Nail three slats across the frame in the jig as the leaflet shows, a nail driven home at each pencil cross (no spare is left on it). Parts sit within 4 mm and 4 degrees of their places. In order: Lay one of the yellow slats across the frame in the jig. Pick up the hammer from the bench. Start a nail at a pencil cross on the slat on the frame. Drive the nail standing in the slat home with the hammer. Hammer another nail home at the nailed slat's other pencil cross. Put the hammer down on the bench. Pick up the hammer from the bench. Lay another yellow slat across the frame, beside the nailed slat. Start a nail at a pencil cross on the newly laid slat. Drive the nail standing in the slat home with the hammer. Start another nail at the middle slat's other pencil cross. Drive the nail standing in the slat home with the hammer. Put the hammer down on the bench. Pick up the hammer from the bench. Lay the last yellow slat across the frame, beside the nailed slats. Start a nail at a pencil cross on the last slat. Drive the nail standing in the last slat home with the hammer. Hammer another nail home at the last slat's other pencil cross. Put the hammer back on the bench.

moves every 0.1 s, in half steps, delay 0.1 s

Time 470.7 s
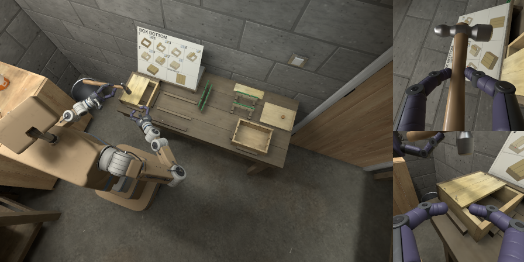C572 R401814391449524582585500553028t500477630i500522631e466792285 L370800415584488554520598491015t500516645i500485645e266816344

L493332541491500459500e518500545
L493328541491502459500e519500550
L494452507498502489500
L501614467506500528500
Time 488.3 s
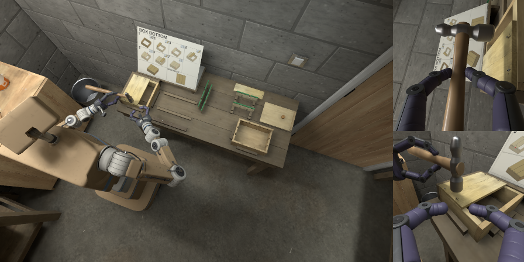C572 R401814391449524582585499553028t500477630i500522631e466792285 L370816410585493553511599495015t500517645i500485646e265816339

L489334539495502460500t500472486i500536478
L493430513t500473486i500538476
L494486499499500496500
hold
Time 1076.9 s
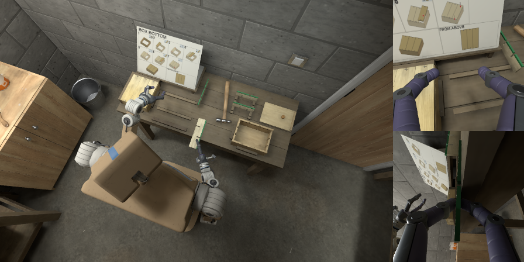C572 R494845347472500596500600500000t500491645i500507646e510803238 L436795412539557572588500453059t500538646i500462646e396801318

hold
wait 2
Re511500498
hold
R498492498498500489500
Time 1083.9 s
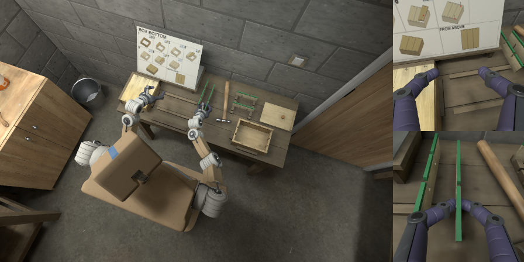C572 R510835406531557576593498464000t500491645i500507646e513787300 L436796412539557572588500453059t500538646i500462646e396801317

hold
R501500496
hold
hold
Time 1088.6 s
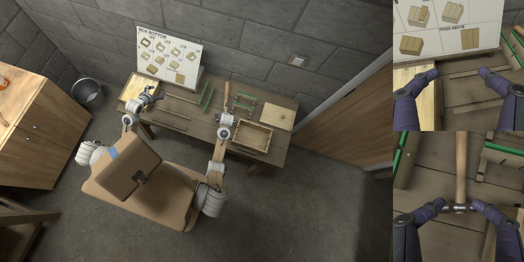C572 R538827384506589545599501486040t500472646i500528646e518791294 L436796412539557572588500453059t500538646i500462646e396801317

R505540513
R502524509
hold
hold
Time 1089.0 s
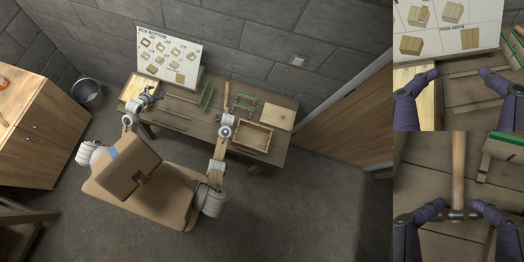C572 R539834386506589545599500486040t500472646i500528646e519791294 L436796412539557572588500453059t500538646i500462646e396801317

hold
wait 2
R500496500
hold
hold
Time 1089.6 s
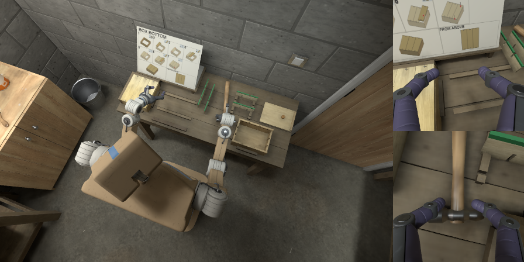C572 R539834386506589545599500486040t500472646i500528646e519791294 L436796412539557572588500453059t500538646i500462646e396801317

hold
R499506504
R498516508500498500500
R500520510
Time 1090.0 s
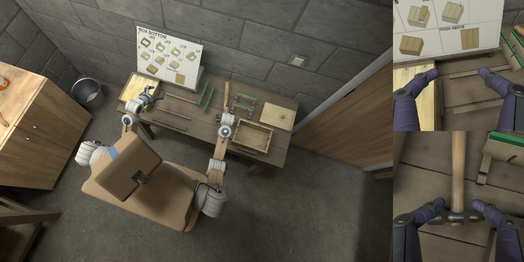C572 R539835387506589545599500486040t500472646i500528646e519791295 L436795412539557572588500453059t500538646i500462646e396801317

R500518510500498500500
R500516510
R500516508
R502510502
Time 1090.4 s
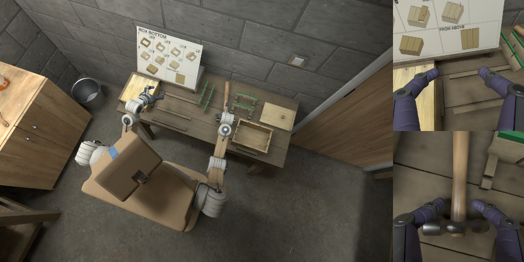C572 R539840390506589545599500487040t500472646i500528646e519789297 L436796412539557572588500453059t500538646i500462646e396801317

hold
hold
hold
Rt500504500i500495500
hold
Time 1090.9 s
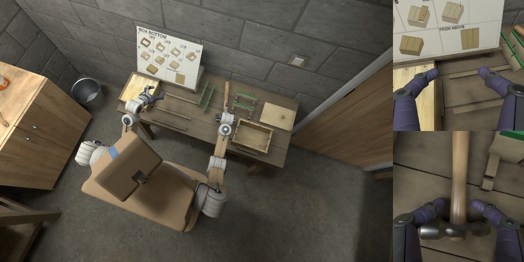C572 R540841391506589545599500487040t500472646i500528646e520788298 L436796412539557572588500453059t500538646i500462646e396801317

Rt500504500
Rt500504500i500496500
Rt500504500i500496500
Rt500504500i500496500
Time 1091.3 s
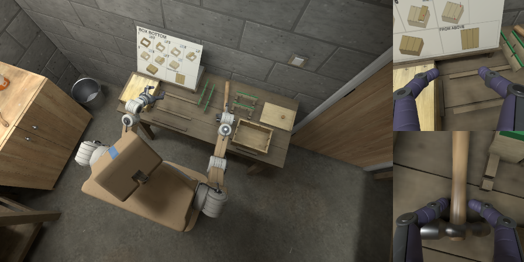C572 R540841391506589545599500487029t500477646i500522646e520788298 L436796412539557572588500453059t500538646i500462646e396801317

Rt500504500i500496500
Rt500504500i500496500
Rt500504500i500496500
Rt500504499i500493498
Rt500515494i500478490
Rt500525487i500465480
Rt500527486i500461477
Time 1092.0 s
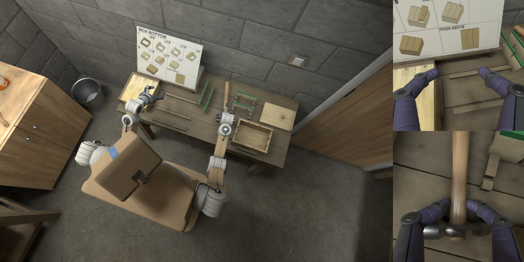C572 R540841391506589545599500487019t500482646i500517646e520788298 L436796412539557572588500453059t500538646i500462646e396801317

Rt500527486
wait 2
R498488500
R496484501
R487484505502504500500
R478488505500510500500
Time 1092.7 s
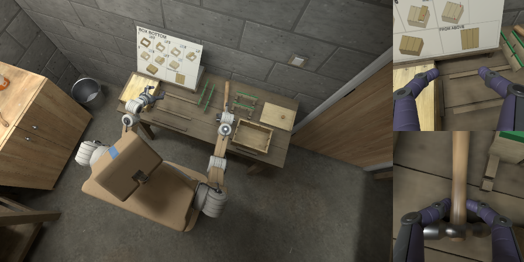C572 R539840391506589545599500487017t500483645i500517646e520788298 L436796412539557572588500453059t500538646i500462646e396801317

R474490506500512500500e500492510
R475492509500512500500
R475494509500512500500
R473494508502512500500
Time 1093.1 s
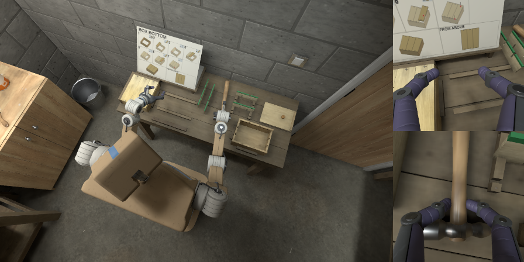C572 R535840393509589544598500479017t500483645i500517646e519787299 L436795412539557572588500453059t500538646i500462646e396801317

R474492506502512500500
R476494507500512500500
R483498504500508500500
R490502500500504500500
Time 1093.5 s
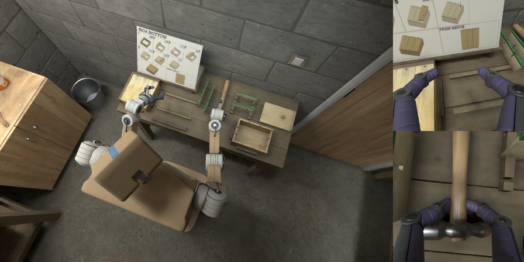C572 R529839395513589543596500470017t500483645i500517646e516785302 L436796412539557572588500453059t500538646i500462646e396801317

R494500499
hold
hold
hold
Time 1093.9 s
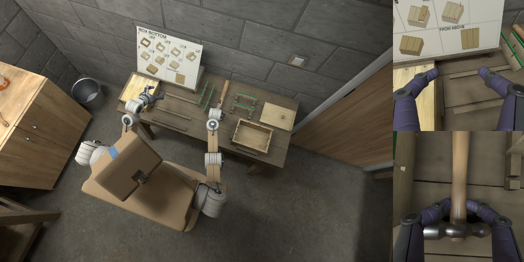C572 R528841396514589543595500469017t500483645i500517646e515785302 L436796412539557572588500453059t500538646i500462646e396801317

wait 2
R501496496
hold
R500498498
hold
R498496498
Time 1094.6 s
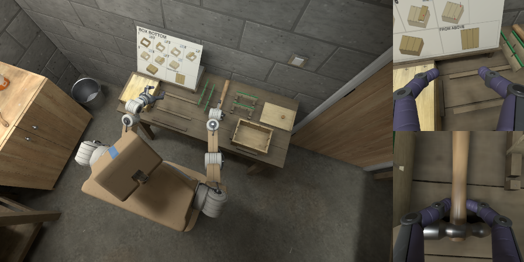C572 R528841396514589543595500469017t500483645i500517646e515785302 L436796412539557572588500453059t500538646i500462646e396801317

R499496496
hold
R499498496
hold
R499494496
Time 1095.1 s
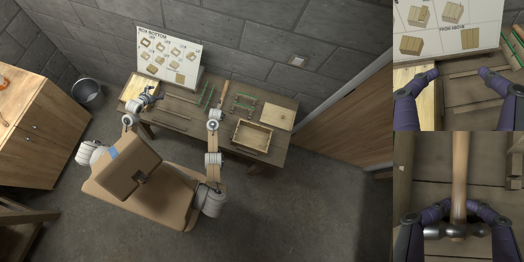C572 R528841396514589543595500469017t500483645i500517646e515785302 L436796412539557572588500453059t500538646i500462646e396801317

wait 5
R500498498t500524488i500465480
Rt500511496i500483494
Rt500499500i500500501
Rt500497500i500502500
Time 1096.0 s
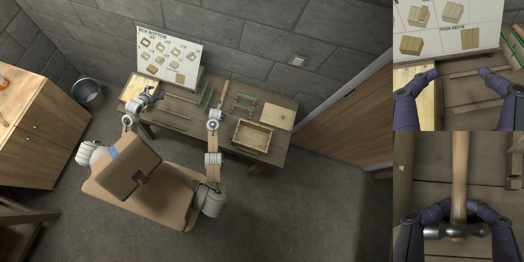C572 R528841396514589543595500469018t500483645i500517646e515785302 L436795412539557572588500453059t500538646i500462646e396801317

Rt500496500i500504500
Rt500492500i500508499
Rt500492500i500509500
Rt500495500i500506500
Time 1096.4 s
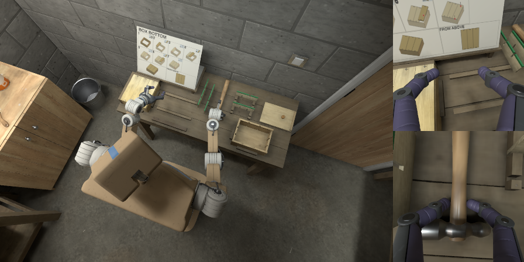C572 R528841396514589543595500469027t500478645i500521646e515784303 L436796412539557572588500453059t500538646i500462646e396801317

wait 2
R500496498
hold
R499490496
R499474487
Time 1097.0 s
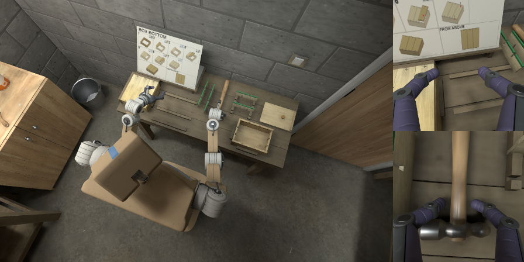C572 R528841396514589543595500469038t500473645i500527646e515784303 L436796412539557572588500453059t500538646i500462646e396801317

R498460481
R497454479
R497452477
R500444471500502500500
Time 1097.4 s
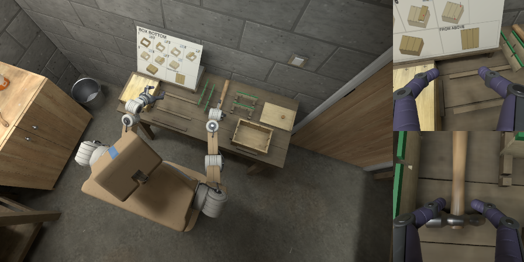C572 R527835393514589543595500469038t500473645i500527646e516787300 L436796412539557572588500453059t500538646i500462646e396801317

R504434466
R510424457
R515422454502500498500
R519436461511498496500
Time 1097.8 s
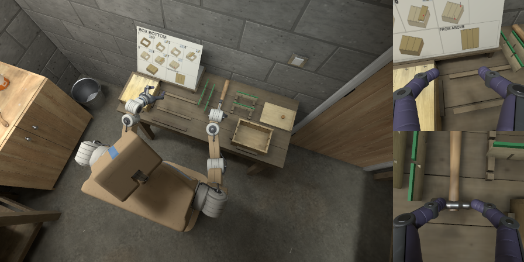C572 R528821386514589544595501468038t500473645i500527646e520790296 L436796412539557572588500453059t500538646i500462646e396801317

R521448470522494493500
R522456474528494492500
R524460477531494491500
R523462479533494491500
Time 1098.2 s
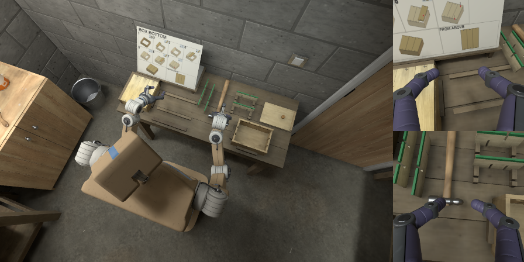C572 R533808379516579559596501472038t500473645i500527646e525796284 L436796412539557572588500453059t500538646i500462646e396801317

R521460480533492491500
R521458480533492489500
R521466482529496490500
R513482487518498494500
